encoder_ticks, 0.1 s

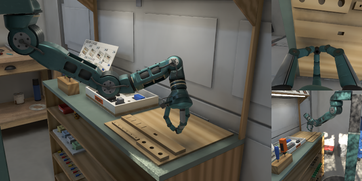R joints 31 53 60 -42 -102 -109, 521 -348 907, -1 -2 -100, 41 91 -2, 16, tips 0 -15 152, 15 8 152, -14 8 152. Torso joints 615. Base. Camera -148 -1057 1389, 52 79 -32, 83 -56 -1
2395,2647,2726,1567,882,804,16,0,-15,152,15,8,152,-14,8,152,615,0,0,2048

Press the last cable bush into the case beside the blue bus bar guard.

2328,2593,2863,1535,825,737,0,0,-6,147,2,1,145,-2,2,146,615,0,0,2048
